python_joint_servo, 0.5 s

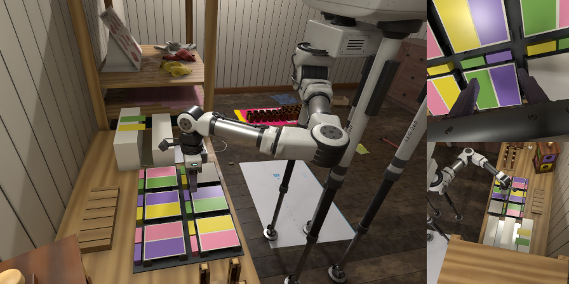R joints -75 81 91 109 -78 -93 -33, 685 182 93, 0 6 -100, 1 -100 -6, 62. Torso joints 666. Base. Camera 752 798 659, -18 -82 -55, -98 19 4
arm.servo_j([-1.317, 1.418, 1.592, 1.894, -1.368, -1.630, -0.584])
arm.gripper.move(0.062)
torso.move(0.666)
base.move(0.000, 0.000, 0.000)

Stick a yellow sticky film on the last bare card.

arm.servo_j([-1.041, 1.447, 1.515, 1.798, -1.434, -1.673, -0.757])
